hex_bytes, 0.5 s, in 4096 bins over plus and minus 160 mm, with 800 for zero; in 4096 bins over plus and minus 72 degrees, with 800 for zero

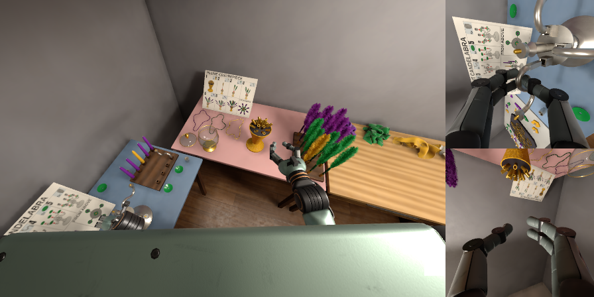R 234 506 336, -10 25 96, -98 17 -14, 23, tips 0 -20 145, 12 20 147, -12 20 147. L -473 688 68, -74 67 8, 66 74 -12, 3, tips 0 10 145, 12 -10 146, -12 -10 146. Base. Camera 1683, 0 84 54, 100 0 0

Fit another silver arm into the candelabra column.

800800800800800800CF880080080080080080080080080080081781D7F980781EFFF800800800800800800800800800800800800
